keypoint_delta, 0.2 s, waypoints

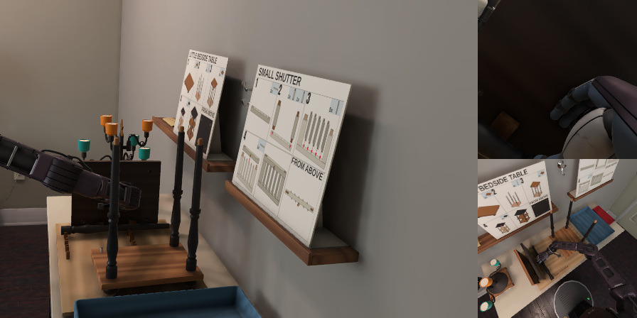R -364 617 1672, -21 89 41, -30 -46 84, 40, tips 12 13 104, 18 66 105, 3 66 105, -10 67 103, -23 69 92. Base. Camera 707, 2 23 97, 100 -9 0

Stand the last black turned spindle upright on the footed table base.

R498526500500499503503504496t500499500i500500500m500501500r500501500l500500500
